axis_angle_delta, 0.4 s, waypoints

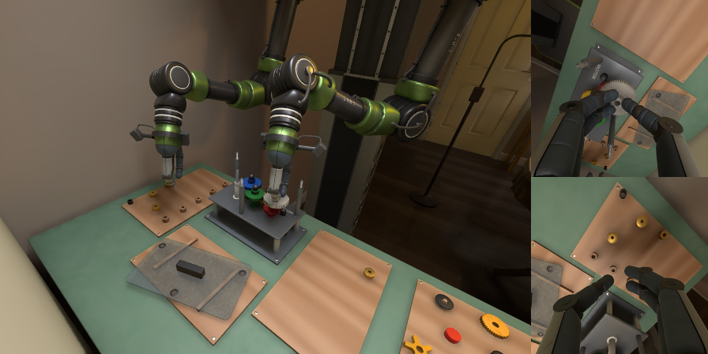R 558 -234 108, -1 -11 -99, -73 -68 9, 15, tips 0 -17 146, 12 15 147, -12 16 147. L 483 43 150, 0 0 -100, 91 41 0, 5, tips 0 11 144, 12 -10 146, -12 -12 146. Base. Camera 853 271 459, -69 -49 -53, -61 79 6

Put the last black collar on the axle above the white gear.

right position: 5.9 -9.2 -5.0; rotation: -0.61 -0.43 -0.66 1.9; gripper: 1.5; thumb: 0.0 0.0 0.0; index: 0.0 0.0 0.0; middle: 0.0 -0.1 0.1
left position: -1.5 -10.5 3.6; rotation: -0.09 0.24 -0.97 3.3; gripper: 0.0; thumb: 0.0 -1.4 -0.6; index: 0.0 1.1 -0.5; middle: 0.0 1.2 -0.5
base: 0.0 0.0 0.0
